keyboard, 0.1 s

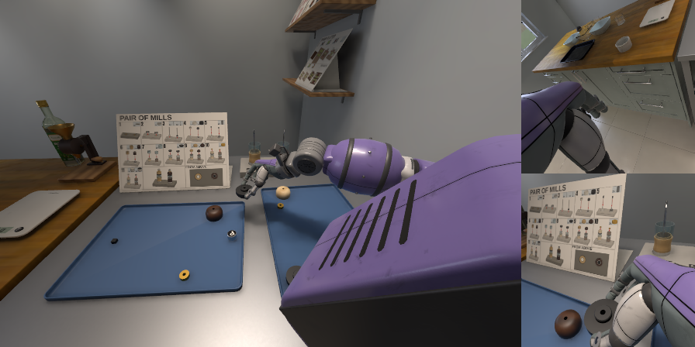R -44 332 468, -63 76 -15, -24 0 97, 32, tips 15 14 125, 16 76 125, 6 45 63, -10 43 56. L -500 206 -329, 0 100 0, 78 0 -62, 96, tips 15 12 123, 21 -106 124, 4 -106 125, -13 -107 122. Base. Head -52 31. Camera 1342, 0 51 86, 100 0 0

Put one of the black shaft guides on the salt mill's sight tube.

R> d5 r8 w21 e4 x15
